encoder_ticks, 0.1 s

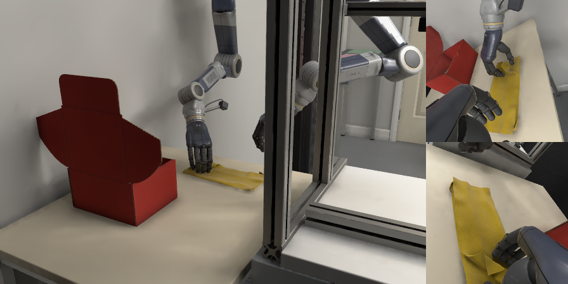R joints -23 -8 18 85 31 -51 -51, 389 -115 15, 0 0 -100, 73 68 0, 38, tips 15 22 125, 21 74 125, 4 74 125, -13 73 122, -28 76 110. L joints -90 -34 56 105 46 -52 -32, 340 93 103, 0 0 -100, -47 88 0, 39, tips 15 -20 124, 21 -74 125, 4 -74 125, -13 -75 122, -28 -76 109. Torso joints 742. Base. Camera 1452 559 549, -81 -49 -34, -51 86 -3
1783,1953,2253,3020,2403,1471,1463,38,15,22,125,21,74,125,4,74,125,-13,73,122,-28,76,110,1026,1665,2682,3241,2573,1453,1679,39,15,-20,124,21,-74,125,4,-74,125,-13,-75,122,-28,-76,109,742,0,0,2048

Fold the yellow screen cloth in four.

1783,1949,2255,3019,2408,1474,1457,52,15,14,124,21,85,125,4,84,125,-13,78,122,-28,81,110,1025,1665,2683,3242,2573,1453,1679,39,15,-20,124,21,-73,125,4,-74,125,-13,-75,122,-28,-77,109,742,0,0,2048
